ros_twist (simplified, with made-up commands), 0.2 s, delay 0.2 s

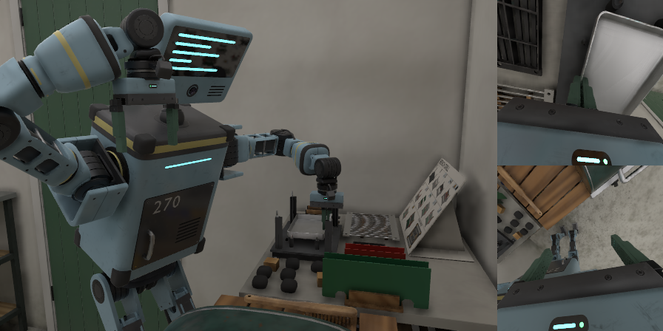R 325 -266 442, 0 0 -100, 0 -100 0, 110. L 330 462 71, 0 0 -100, -92 -39 0, 2. Base. Camera 961 -747 532, -62 77 -18, 78 62 -2

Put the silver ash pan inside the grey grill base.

right_twist: {linear: {x: 0.000, y: 0.000, z: 0.000}, angular: {x: 0.00, y: 0.00, z: 0.00}}
right_gripper: {position: 0.110}
left_twist: {linear: {x: 0.000, y: 0.000, z: -0.033}, angular: {x: 0.00, y: 0.00, z: 0.00}}
left_gripper: {position: 0.000}
cmd_vel: {linear: {x: 0.000, y: 0.000}, angular: {z: 0.00}}
